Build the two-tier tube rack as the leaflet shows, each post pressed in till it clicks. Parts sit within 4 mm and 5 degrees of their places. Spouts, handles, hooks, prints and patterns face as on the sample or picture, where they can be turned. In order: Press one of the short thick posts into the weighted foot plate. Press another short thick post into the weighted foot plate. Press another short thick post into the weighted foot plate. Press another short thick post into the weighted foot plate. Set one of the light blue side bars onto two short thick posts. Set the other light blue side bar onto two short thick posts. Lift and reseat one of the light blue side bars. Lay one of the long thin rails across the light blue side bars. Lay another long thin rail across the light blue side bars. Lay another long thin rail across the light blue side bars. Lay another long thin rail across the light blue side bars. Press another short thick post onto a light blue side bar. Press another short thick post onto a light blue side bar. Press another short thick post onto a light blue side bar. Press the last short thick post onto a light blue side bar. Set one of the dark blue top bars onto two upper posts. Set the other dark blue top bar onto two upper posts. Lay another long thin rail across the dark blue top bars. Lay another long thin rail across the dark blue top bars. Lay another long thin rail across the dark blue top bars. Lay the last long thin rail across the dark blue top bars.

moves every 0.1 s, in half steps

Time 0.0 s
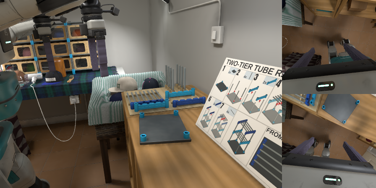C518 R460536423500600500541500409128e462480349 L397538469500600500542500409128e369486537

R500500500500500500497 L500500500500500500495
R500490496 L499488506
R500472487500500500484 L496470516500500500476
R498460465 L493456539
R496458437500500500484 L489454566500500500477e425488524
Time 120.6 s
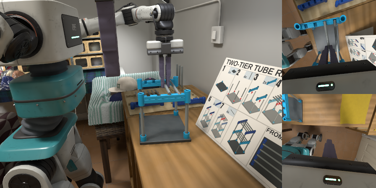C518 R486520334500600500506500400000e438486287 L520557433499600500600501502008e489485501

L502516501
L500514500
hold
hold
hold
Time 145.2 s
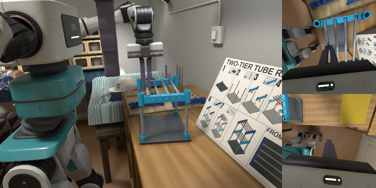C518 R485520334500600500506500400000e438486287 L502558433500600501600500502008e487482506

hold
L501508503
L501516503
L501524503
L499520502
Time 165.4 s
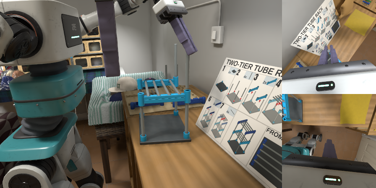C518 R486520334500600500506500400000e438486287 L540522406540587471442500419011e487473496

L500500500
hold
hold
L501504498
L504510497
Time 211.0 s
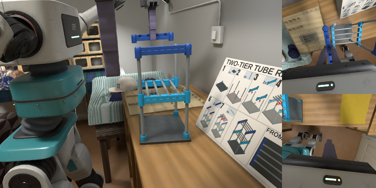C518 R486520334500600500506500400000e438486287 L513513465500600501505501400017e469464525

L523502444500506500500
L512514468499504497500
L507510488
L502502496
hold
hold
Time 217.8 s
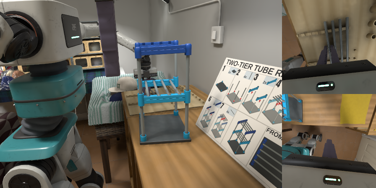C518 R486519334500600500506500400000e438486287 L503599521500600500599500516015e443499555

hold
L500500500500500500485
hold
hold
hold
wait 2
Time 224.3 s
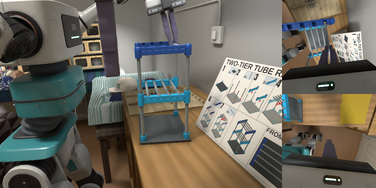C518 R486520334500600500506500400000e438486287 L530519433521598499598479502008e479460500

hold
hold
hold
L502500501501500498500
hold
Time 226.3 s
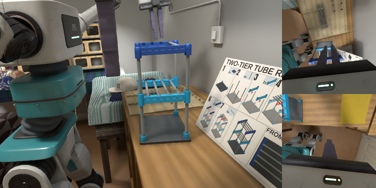C518 R486519334500600500506500400000e438486287 L519513480510599499599490509015e463464532

L478542592501496507500
L480548589501496507500e459534551
L482556585501496507500e459534546
L481564578502496505500e462538541
L484574573502496505500
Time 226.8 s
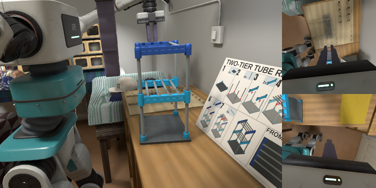C518 R486520334500600500506500400000e438486287 L513529503504600500599496513015e452474546

L486580565502496505500
L488586557
L488590548501498503500
L490594540501498503500
L492598532501498503500
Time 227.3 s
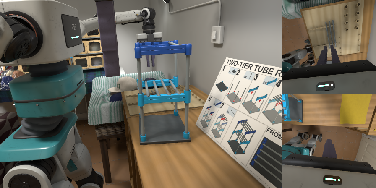C518 R486519334500600500506500400000e438486287 L511551516501600500599499515015e445486553

L495600527e488528510
L495600522e498522504
L496598516500498500500e501524503
L499592511e507520499
L499584506500500500500e514520496
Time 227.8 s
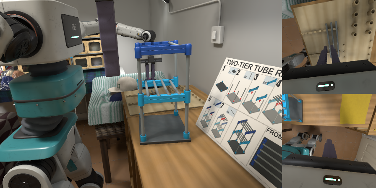C518 R486519334500600500506500400000e438486287 L509580522499600500599501516015e444493554

L500566504
L499552502
L500528500
hold
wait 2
L500500500
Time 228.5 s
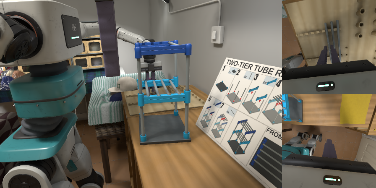C518 R486519334500600500506500400000e438487287 L509589522500600500599500516015e446496553

L500504500
L500518500
L500534500
L500540500
L499536502
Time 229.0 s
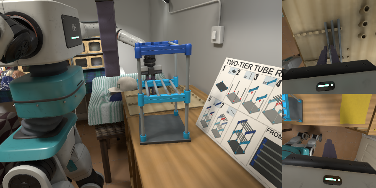C518 R486520334500600500506500400000e438487287 L509595522499600500599501516015e448498553

L500522500
hold
hold
L500498500498500499485
hold
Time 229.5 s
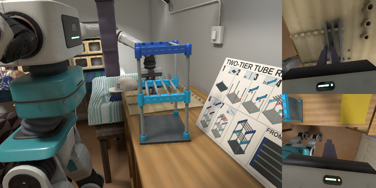C518 R486520334500600500506500400000e438487287 L509598522500600500599500516015e448499553

L500500500
hold
hold
hold
L500478500
L500454500
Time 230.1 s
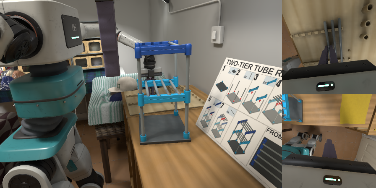C518 R486520334500600500506500400000e438487287 L509598522500600500599500516008e448499553

L500426500
L500408500e484470505
L499398497
L500396496
L500394491
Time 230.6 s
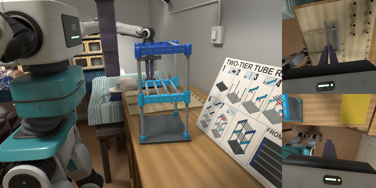C518 R486520334500600500506500400000e438486287 L509572522501600499599500516008e442492555

L502394488
L502396483
L502398479e513464489
L503398472502502501500e517458484
L504400466e521458482
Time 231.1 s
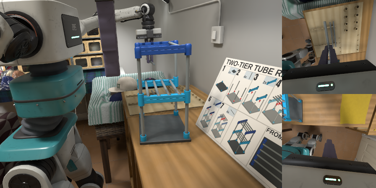C518 R486520334500600500506500400000e438486287 L510543516500600500599500515008e444483552

L506404458500502500500e526458477
L506408451499502502500
L507414440499502502500
L510422430500504500500
L510434422500504500500
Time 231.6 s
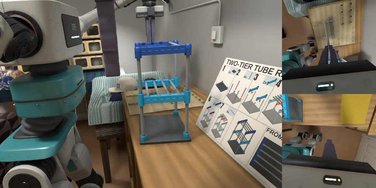C518 R486520334500600500506500400000e438486287 L512518502500600500599500513008e453471544

L510446413500504500500e539454448
L512460405500504500500e540458442
L512472400498504499500e544466439
L512482396498506499500e543472437
L512490396498506499500e543474432
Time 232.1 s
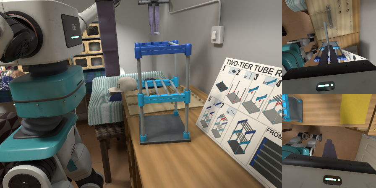C518 R486519334500600500506500400000e438486287 L515508475500600500600500509008e465461527

L512492396498506499500e540478429
L513492394498504499500e539482423
L512494396498504499500e534484419
L512498396498506499500
L512508400498506499500
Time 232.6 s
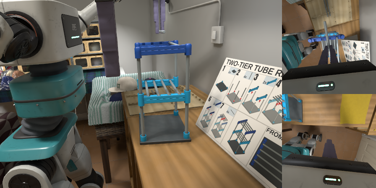C518 R486520334500600500506500400000e438486287 L518506449499600500600501505008e475456506

L510520413
L508530443500502500500
L505534473
L501522494
L500506500498500499500
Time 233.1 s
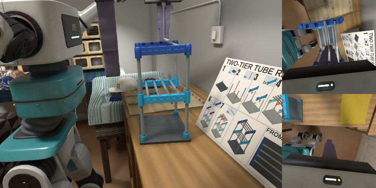C518 R486520334500600500506500400000e438486287 L520513433499600500600501502008e480458495

hold
L500500500
hold
L500506500
L500512500
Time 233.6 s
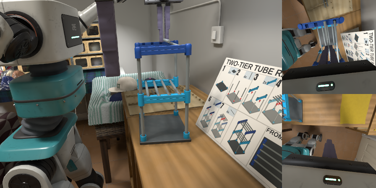C518 R486520334500600500506500400000e438486287 L520514433500600499600500502008e480459496

L502516501
L502516501
L500514500
L500512500
L500508500
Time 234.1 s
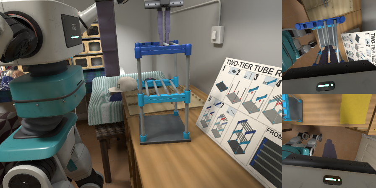C518 R485519334500600500506500400000e438486287 L520517433500600500600500502008e480460496

hold
hold
hold
L500516500
L500526500
L500524500
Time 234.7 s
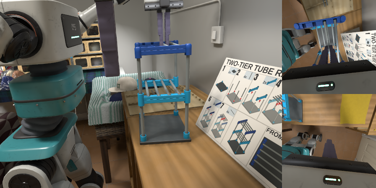C518 R485519334500600500506500400000e438486287 L520518433500600499600500502008e481461497

hold
hold
L500516500
L500510500
L500506500
L500502500501500503511
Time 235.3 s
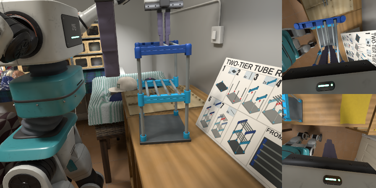C518 R485520334500600500506500400000e438486287 L520518433500600499600500502008e481461497

hold
hold
hold
hold
hold
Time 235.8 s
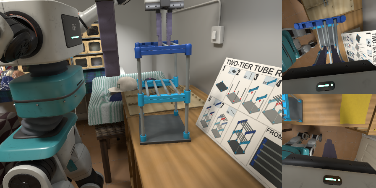C518 R486519334500600500506500400000e438486287 L520519433499600499600501502019e481461496

L499476502500500500496
L500450504
L499434524e479470505
L498432551501498498500
L495456581500496500500
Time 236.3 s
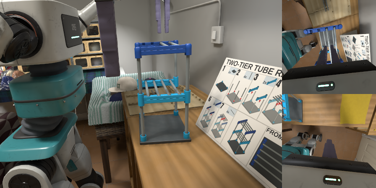C518 R486520334500600500506500400000e438486287 L520504440500600499600500503015e477456498

L496488602500494500500
L496514609
L495526608502496501500
L494532605502494501500
L495534604502494501500e465524574
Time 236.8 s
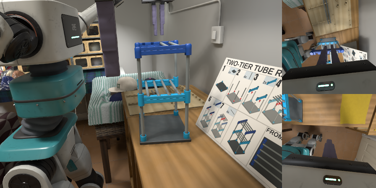C518 R486519334500600500506500400000e438486287 L518510470500600499600500508015e470460521

L495536604502496501500e462526568
L494538601502496501500e462532563
L495546599502496501500e464538560
L497554596502496501500e462538555
L496564588500496500500
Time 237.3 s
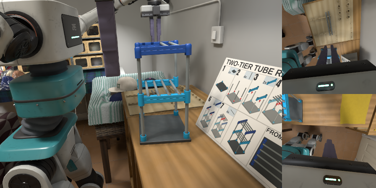C518 R486520334500600500506500400000e438486287 L517522497500600500599500512015e459470539

L495570581500496500500
L496578575502496501500
L497586564502496501500
L498594555
L497598548e477536522
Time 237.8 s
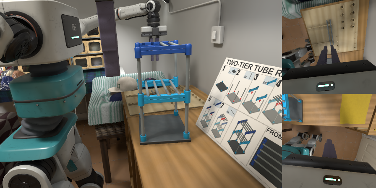C518 R486519334500600500506500400000e438486287 L516546515499600500599501514015e450482549

L497602539500498500500e482534517
L499604531e489534512
L500606525e496532507
L500604518501498498500e500530504
L500598513e506530501
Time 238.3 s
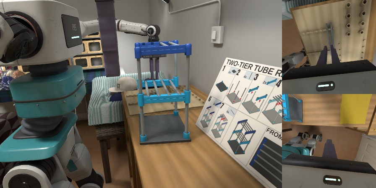C518 R486519334500600500506500400000e438486287 L516574522499600500599501516015e448491552

L500590509e507524499
L500574504
L500554500
L500530500
hold
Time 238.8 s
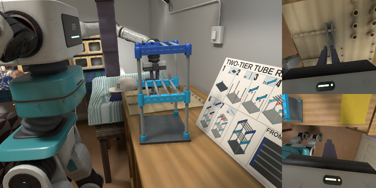C518 R486520334500600500506500400000e438486287 L516590523500600500599500516015e451496551

hold
hold
hold
L500518500
L500536500
L500542500
